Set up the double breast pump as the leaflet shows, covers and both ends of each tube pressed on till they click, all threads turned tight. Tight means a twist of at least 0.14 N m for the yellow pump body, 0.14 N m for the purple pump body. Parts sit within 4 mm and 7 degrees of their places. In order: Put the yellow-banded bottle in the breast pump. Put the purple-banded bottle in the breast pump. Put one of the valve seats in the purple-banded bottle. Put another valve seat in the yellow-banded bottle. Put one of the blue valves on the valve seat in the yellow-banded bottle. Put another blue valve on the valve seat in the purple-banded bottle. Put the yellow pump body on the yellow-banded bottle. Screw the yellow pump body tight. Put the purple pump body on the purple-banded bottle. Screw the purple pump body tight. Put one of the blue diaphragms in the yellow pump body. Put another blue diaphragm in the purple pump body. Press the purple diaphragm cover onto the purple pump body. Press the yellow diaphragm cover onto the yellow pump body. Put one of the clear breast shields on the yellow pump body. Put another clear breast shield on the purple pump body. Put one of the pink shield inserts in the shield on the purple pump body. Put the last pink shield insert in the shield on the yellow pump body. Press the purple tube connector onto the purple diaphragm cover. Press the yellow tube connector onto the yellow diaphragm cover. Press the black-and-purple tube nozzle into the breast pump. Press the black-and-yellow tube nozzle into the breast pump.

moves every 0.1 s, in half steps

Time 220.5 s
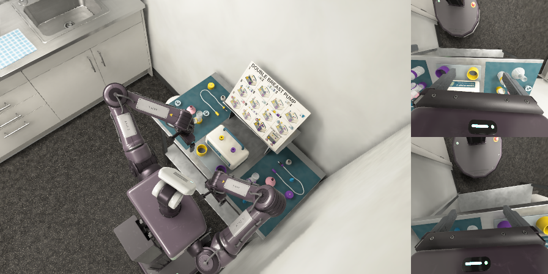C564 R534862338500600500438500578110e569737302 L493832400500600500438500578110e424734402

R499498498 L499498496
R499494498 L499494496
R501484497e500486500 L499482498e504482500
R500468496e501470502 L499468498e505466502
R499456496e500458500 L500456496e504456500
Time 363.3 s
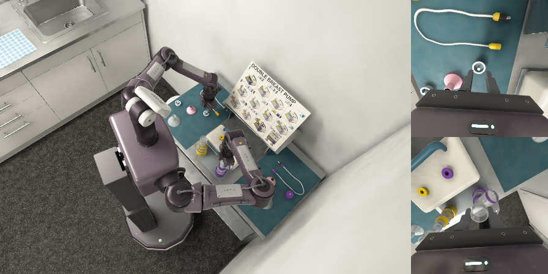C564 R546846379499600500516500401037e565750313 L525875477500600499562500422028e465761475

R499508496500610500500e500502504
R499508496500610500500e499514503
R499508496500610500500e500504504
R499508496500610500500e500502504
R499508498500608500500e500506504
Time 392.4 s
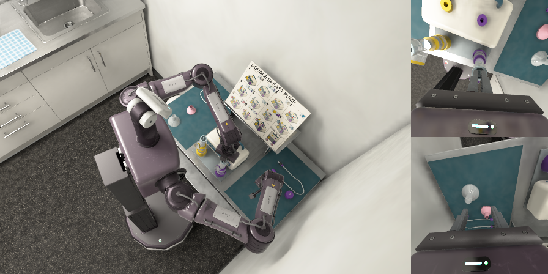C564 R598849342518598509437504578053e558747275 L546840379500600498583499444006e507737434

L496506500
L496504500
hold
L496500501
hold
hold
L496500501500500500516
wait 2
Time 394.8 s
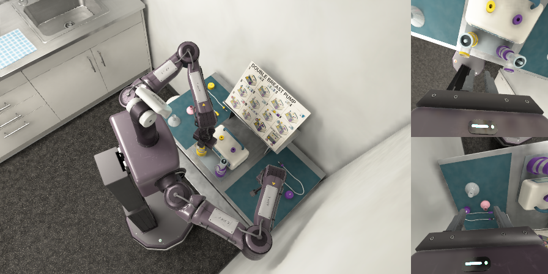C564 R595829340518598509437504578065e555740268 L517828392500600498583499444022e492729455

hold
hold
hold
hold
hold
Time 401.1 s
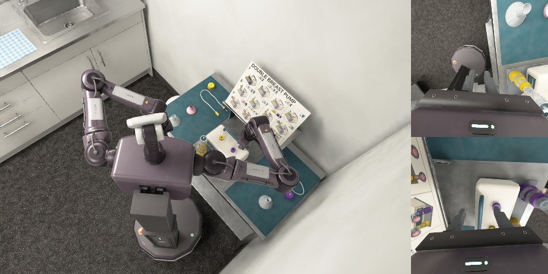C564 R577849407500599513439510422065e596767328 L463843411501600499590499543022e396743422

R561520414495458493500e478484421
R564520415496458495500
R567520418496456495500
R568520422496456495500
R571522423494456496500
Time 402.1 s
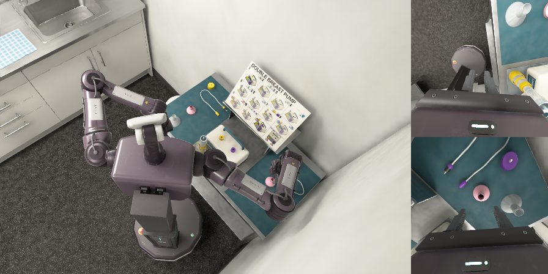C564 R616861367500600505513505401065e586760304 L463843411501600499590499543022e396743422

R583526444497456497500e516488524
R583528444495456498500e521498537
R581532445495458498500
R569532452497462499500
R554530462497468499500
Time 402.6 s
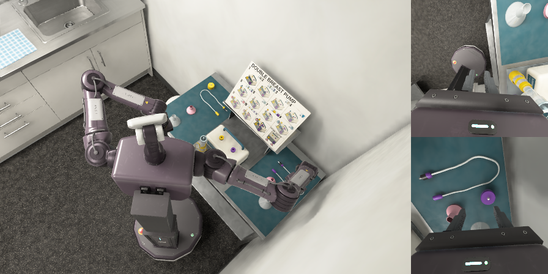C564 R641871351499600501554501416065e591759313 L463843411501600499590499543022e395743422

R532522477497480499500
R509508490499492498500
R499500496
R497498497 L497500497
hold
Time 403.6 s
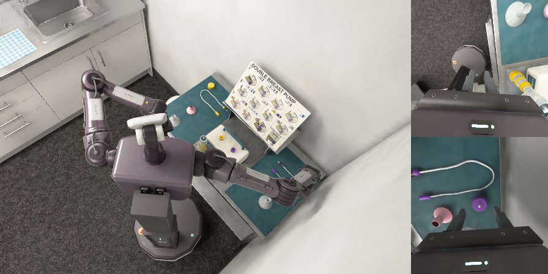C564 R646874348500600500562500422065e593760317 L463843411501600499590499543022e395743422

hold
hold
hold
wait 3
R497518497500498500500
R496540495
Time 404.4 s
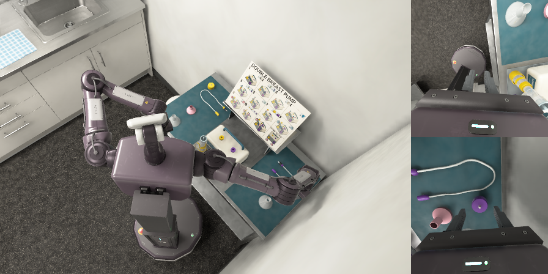C564 R645878348500600500563500422065e593760318 L463843411501600499590499543022e395743422

R499546496
R499542498
R497532499
R497522497
R497512497
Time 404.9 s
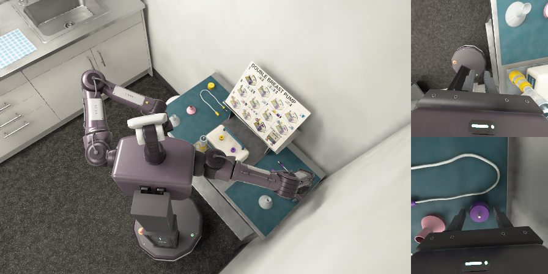C564 R645888347500600500563500422065e596763325 L463843411501600499590499543022e395743422

R497502499
hold
hold
R497498497500500500469
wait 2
R497496499
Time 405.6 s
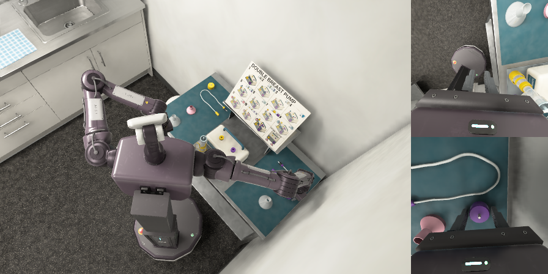C564 R645888348500600500563500422047e596764326 L463843411501600499590499543022e395743422

hold
hold
R496494500
R487470505502500499500
R473444515506500500500
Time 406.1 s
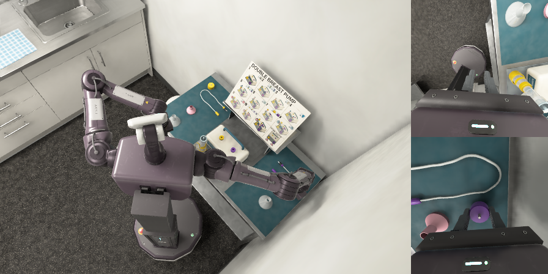C564 R644884349500600501563501422044e595762323 L463843411501600499590499543022e395743422

R449434528509500501500
R429436545511500500500e472480434
R422442554513500499500
R419446557513500499500
R419450557513500499500
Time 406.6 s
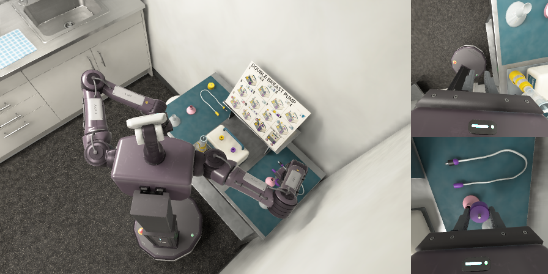C564 R624867362501599512563508423044e587756306 L463843411501600499590499543022e396743422

R419452557513500501500e476498466
R420452559513500501500e482504475
R421452561511500500500e489504483
R423454566513500499500e496508495
R424458570513500499500
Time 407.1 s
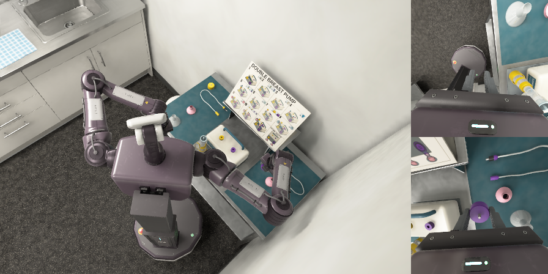C564 R603855380502597523563517424044e582757299 L463843411501600499591499543022e396743422

R428458575513500499500
R431458576511500502500
R432458578511500502500e524518534
R435460581513500499500
R438460582513500499500
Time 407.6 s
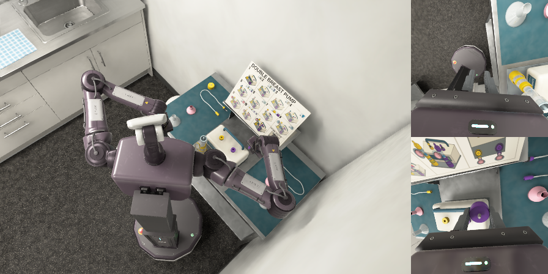C564 R584843402502594534563525426044e587760305 L463843411501600499590499543022e396744422

R441462585513500499500
R442462587513500499500
R442462587513498499500
R442464587513498499500
R442464587513500499500
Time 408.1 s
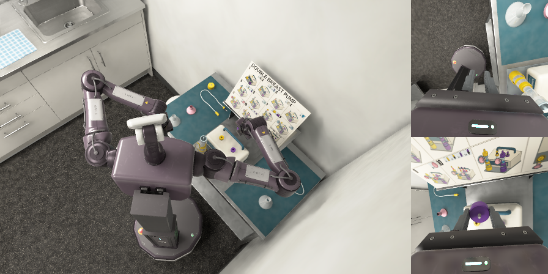C564 R568834427502590545563534430044e596762326 L463843411501600499590499543022e396744422

R442464587513500499500
R442464587513500499500
R441464585513500499500e502496604
R442466583513500499500e496490600
R448472572512500498500
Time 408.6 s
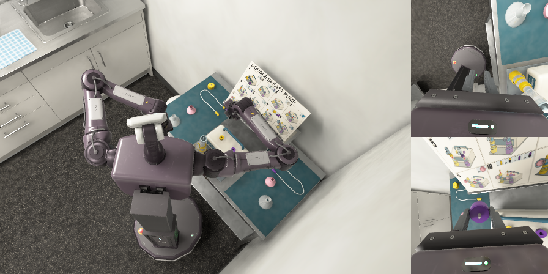C564 R553825452502584554563541434044e597762354 L463843411501600499590499543022e396743422

R459478555510500498500
R475486529
hold
R499498496
hold
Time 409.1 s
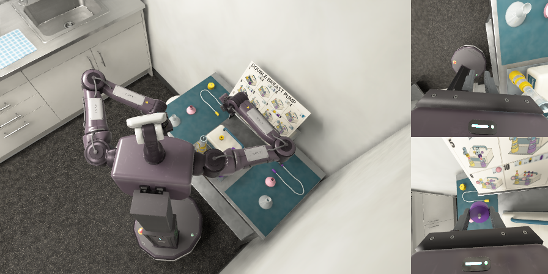C564 R549823457503582557563543436044e596762362 L463843411501600499590499543022e396743422

hold
hold
B501502498
B505509490
B512519478
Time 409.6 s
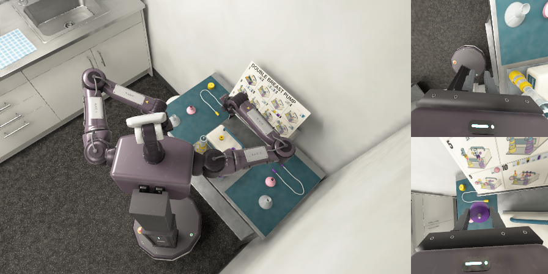C564 R550823457504582557562543434044e595762362 L463843412501600499591499541022e395743424

B518529467
B523538458
B528544450
B532549444
B534552440
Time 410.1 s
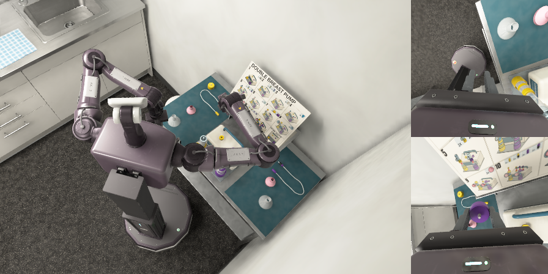C564 R549822457513582556551543425044e578762356 L456843427501600499597499525022e392743450

B534553439
B534552439
B533550441
B531547445
B527541452
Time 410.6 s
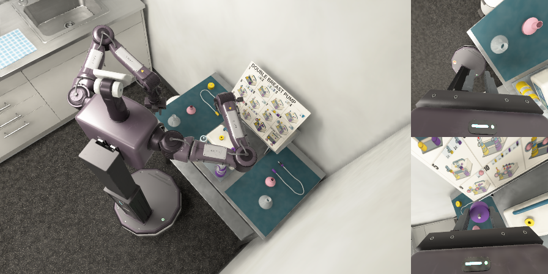C564 R550823457526582551531543415044e555762350 L453843450501600498600499501022e396743486

B521534460
B515526470
B510517481
B504507492
hold
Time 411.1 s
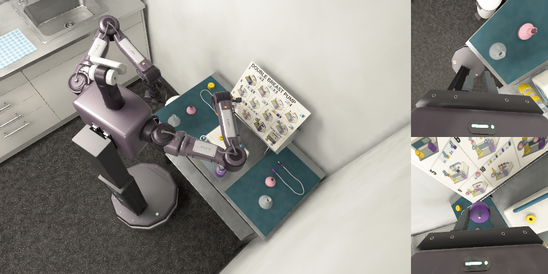C564 R550822456531582548524542413044e544762349 L452843458501600498600499492022e400743501

hold
hold
hold
hold
hold
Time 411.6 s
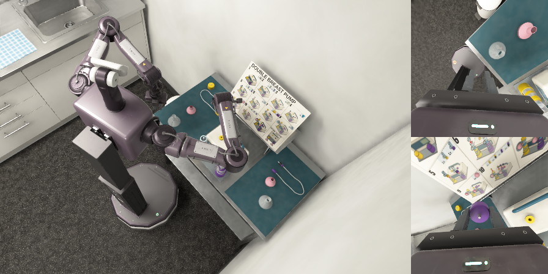C564 R550823456530582548524543413044e545762350 L453843457501600498600499493022e400743500

hold
hold
hold
R495490470495502504500
R494484440489504511500
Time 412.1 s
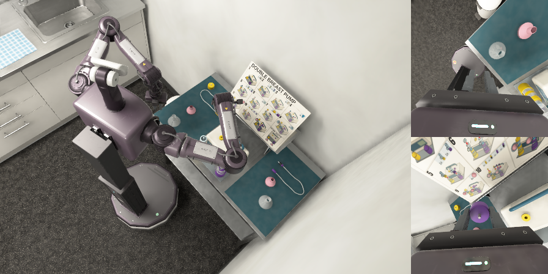C564 R550822451529584546522541411044e544761348 L453843457501600498600499492022e400743500

R492490413486506514500
R490500397482508515500
R491508390481508516500
R492512391481508516500
R491514394481508516500
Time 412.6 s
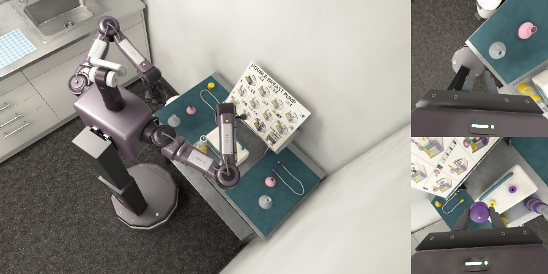C564 R549823423519594530510528405044e537762331 L453843457501600498600499492022e400743500

R492514396481510516500
R490514403482508514500e467488455 Le502502499
R491514411483506511500e468476461
R493514410483506511500e467470466
R493516404484508513500e461462466
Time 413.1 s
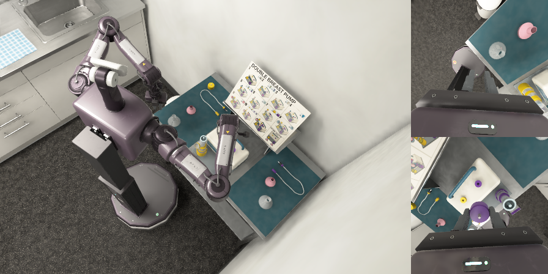C564 R547827399509599514501514401044e526758318 L453843457501600498600499493022e400743500

R491520400482510514500e462458470
R492524409483508511500e469456480
R495522431486506508500e479456491
R494514464491504505500e494472502
R496506489e502488506
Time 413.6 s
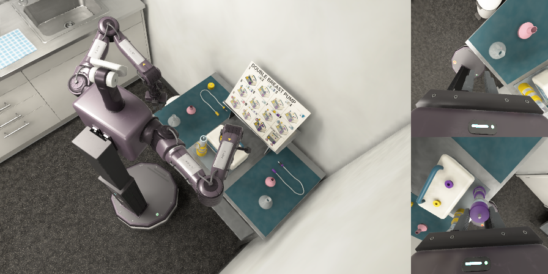C564 R546833379500600500493500400044e518746313 L453843457501600498600499492022e400743500

R497502499e502488506
Re502490506
hold
Re504496505
R497500497
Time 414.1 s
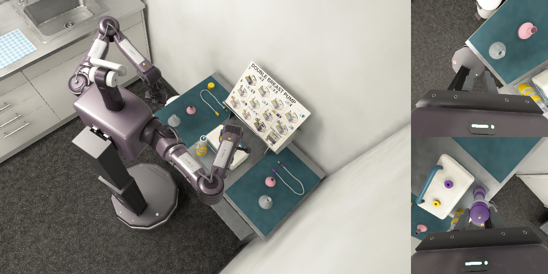C564 R546833379500600500493500400044e518744314 L453843457501600498600499493022e400743500

hold
hold
hold
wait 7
R494508500
R492516501e509494512
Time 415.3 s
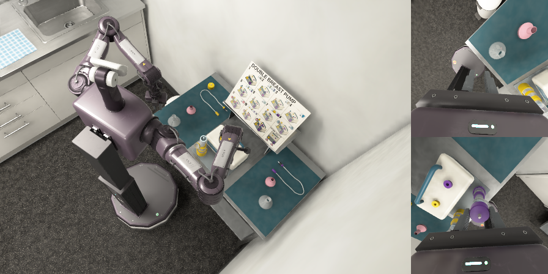C564 R546834378500600500493500400044e518744314 L453843457501600498600499493022e400743500

R494518500e508486514
R496514500e506490510
R497512499
R497512499
R497514499
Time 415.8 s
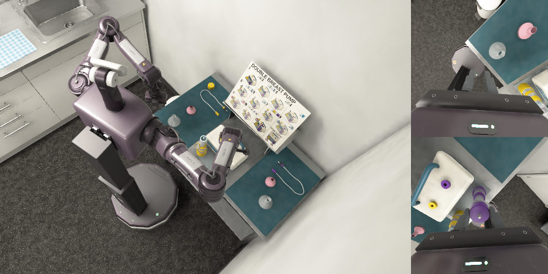C564 R546839379500600500493500400044e519741315 L453843457501600498600499493022e400743500

R497516499
R497518499
R496518501
R496520500
R495528498
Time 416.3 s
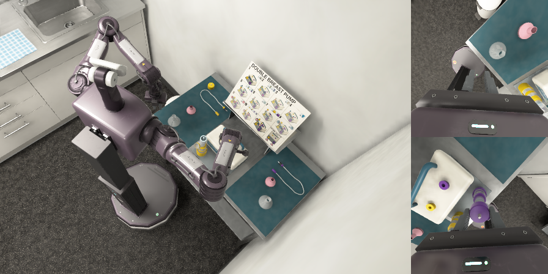C564 R546843379501600500493500400044e521742316 L452843457501600498600499493022e400743500

R497532497
R497536497499500503500
R497536497
R497534497
R497524497
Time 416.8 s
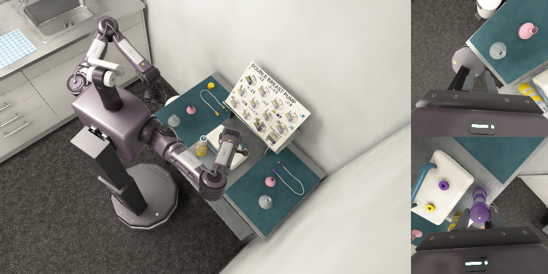C564 R546843379501600500493500400044e522743317 L452843457501600498600499492022e400743500

R496512495
R496504495
R495498498
hold
R493498498
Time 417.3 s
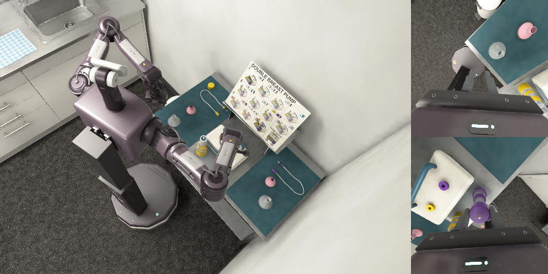C564 R546843379500600500493500400044e521742317 L453843457501600498600499493022e400743500

hold
hold
R495498498498500501515
hold
R497498497501500502500
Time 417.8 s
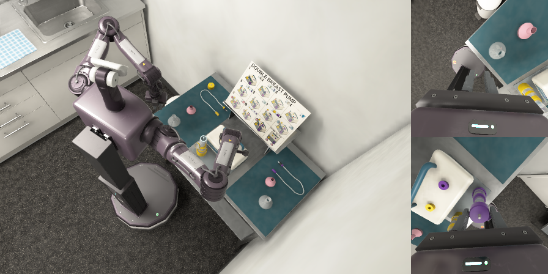C564 R546843379500600500493500400048e521742317 L453843457501600498600499493022e400743500

hold
R497494499 L496496501499500498500
R496470501 L496482519501500491500
R496442506 L497468542502500482540
R489428528507500502500e490476502 L493462565501500474540
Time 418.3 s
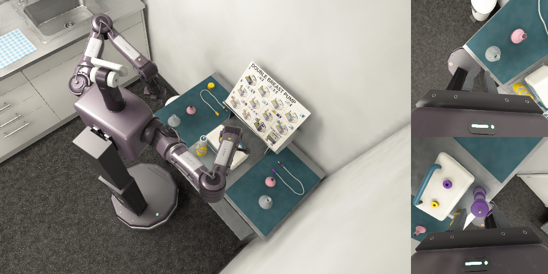C564 R546835380499600501493501400059e519741315 L453838463510599499599490492022e392742502

R482426554515500505500e493466509 L489464582501500470540
R478438575518500508500e508482514 L491468592503500469540
R477452590521500509500e527516515 L493470593503498469526
R481460595523500508500 L497472591503498469500
R481462595523500508500 L497474591503500469500
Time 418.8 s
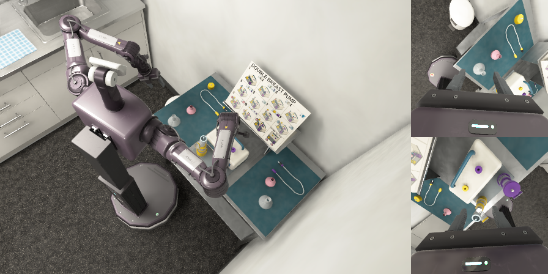C564 R541821400493598518493517402059e522740319 L451830487536593501593464493065e356745501

R479464594523500508500 L492474591503500469500
R476464597523500508500 L491472592503500469500
R474466598523500508500 L491474592503500469500
R476470599523500508500 L492476589502498471500
R476474599523500508500 L494482578501498476500
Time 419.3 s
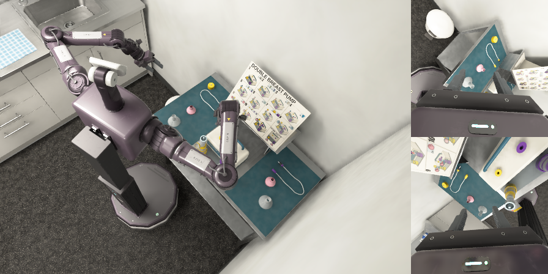C564 R534811431484590540490539408059e534755329 L449823515563577504577437492065e335755492

R477476601523500508500 L495486560503500480500
R479476600523500508500e535576572 L495494532502500489500
R478480599522500507500e527550569 L497496508500500496500
R476484597522500507500 L499498496e505494502
R475486596522500507500
